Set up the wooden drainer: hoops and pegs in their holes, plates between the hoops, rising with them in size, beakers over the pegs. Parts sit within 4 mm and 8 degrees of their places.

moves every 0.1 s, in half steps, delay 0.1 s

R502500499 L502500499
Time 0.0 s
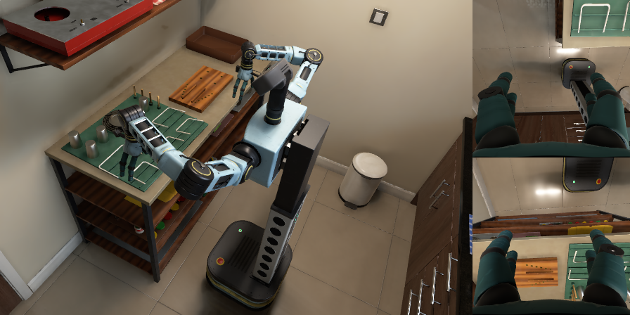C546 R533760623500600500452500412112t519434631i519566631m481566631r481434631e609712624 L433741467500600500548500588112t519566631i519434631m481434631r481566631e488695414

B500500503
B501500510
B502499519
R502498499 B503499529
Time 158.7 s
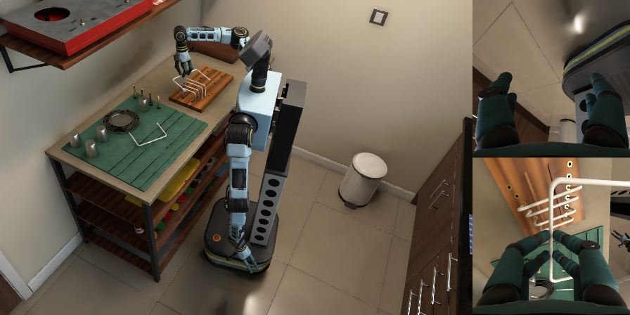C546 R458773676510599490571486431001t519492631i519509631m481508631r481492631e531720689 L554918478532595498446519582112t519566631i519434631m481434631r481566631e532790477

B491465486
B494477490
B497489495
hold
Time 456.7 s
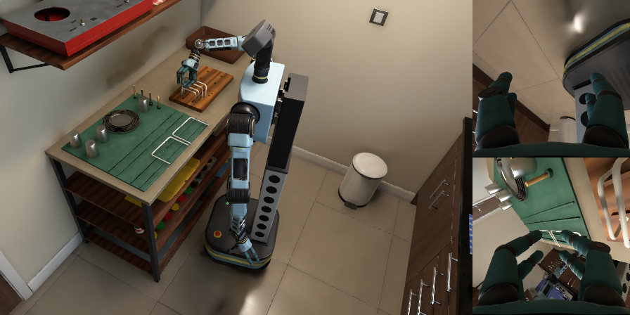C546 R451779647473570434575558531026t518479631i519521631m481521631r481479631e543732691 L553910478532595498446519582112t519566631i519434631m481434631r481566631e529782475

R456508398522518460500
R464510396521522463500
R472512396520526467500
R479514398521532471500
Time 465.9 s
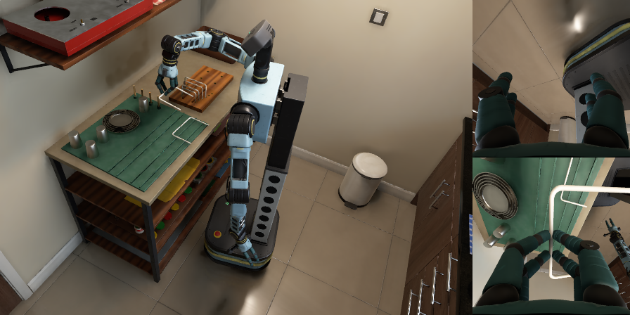C546 R441742592484597482596512476000t519492631i519509631m481508631r481492631e494712660 L553910478532595499446519582112t519566631i519434631m481434631r481566631e530782475

R531458595488474532500
R534482603489472534500
R535494607488472537500
R535500607488470537500
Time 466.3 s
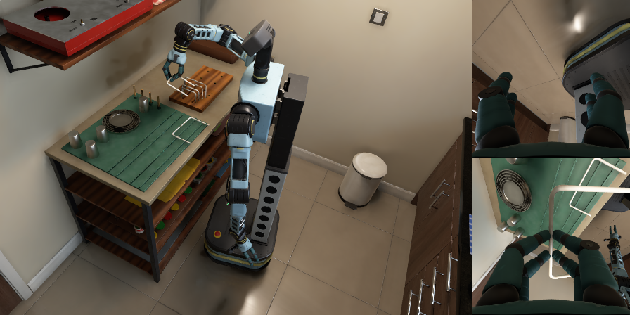C546 R447737610467590471594532491000t519492631i519509631m481508631r481492631e509716677 L553910478532595498446519582112t519566631i519434631m481434631r481566631e530782475

R535502607488470537500
R535502607488470537500
R535502607488472537500
R535502607488472537500
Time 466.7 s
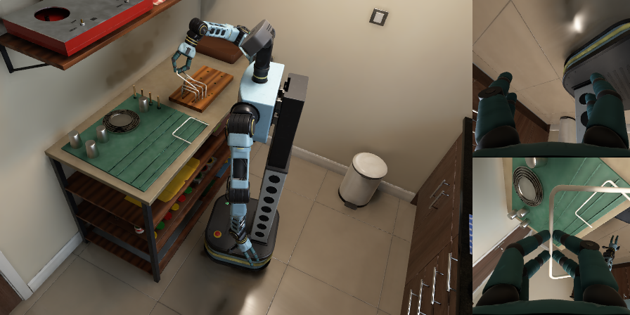C546 R452737627455578457586551503000t519492631i519509631m481508631r481492631e533722689 L553910478532595498446519582112t519566631i519434631m481434631r481566631e530782475

R535502607488472537500
R534500605488470537500t500511495m500484493r500517491
R532500605488470539500
R530500606488472539500
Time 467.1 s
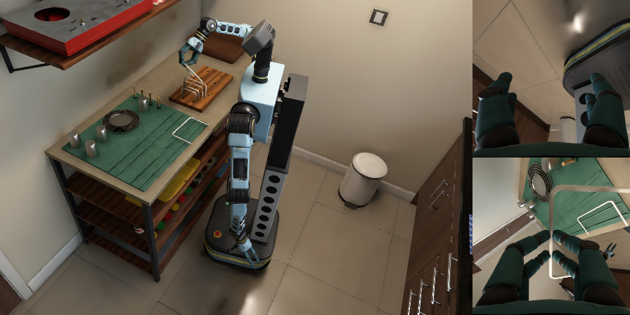C546 R457737642449566445574567511000t519492631i519509631m481509631r481492631e556721692 L553910478532595498446519582112t519566631i519434631m481434631r481566631e529782475

R531502608488472539500
R530502606488472539500
R530504606486472539500
R529516602488472539500
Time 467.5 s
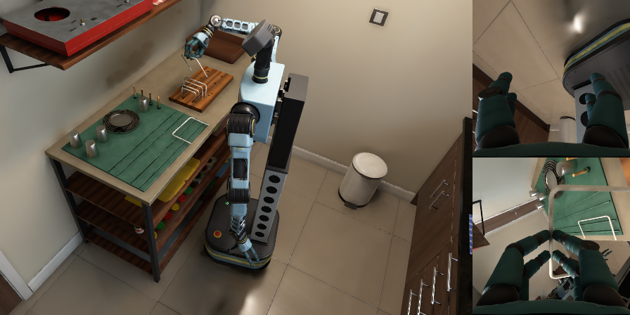C546 R462737660446550433555582516000t519492631i519509631m481509631r481492630e568718690 L553910478532595498446519582112t519566631i519434631m481434631r481566631e529782475

R528532598488472537500
R526562590489474534500
R524588585488476532500m500483491
R523606579490478532500
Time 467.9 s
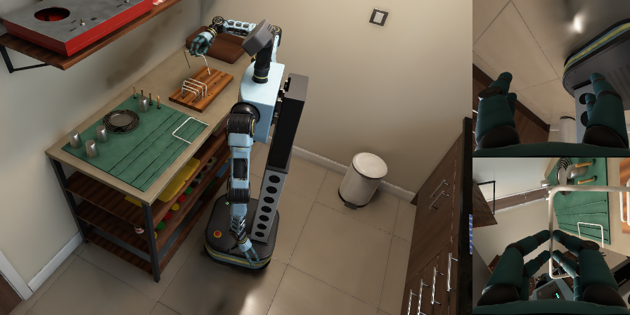C546 R467745675448534422535592517000t519492631i519509631m481509631r481492630e566719690 L553910478532595498446519582112t519566631i519434631m481434631r481566631e529782475

R524614576492478529500
R523616574492478529500
R520614571491478527500
R515606554493480525500
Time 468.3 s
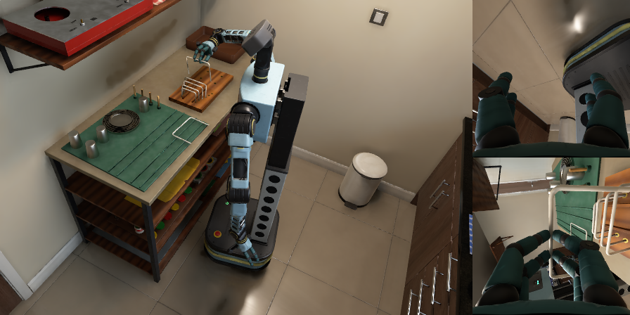C546 R471764689453521414516598515000t519492631i519509631m481508631r481492630e554728692 L553910478532595498446519582112t519566631i519434631m481434631r481566631e529782475

R509596531495484518500e401568482
R501580502
R493562483
R491544477
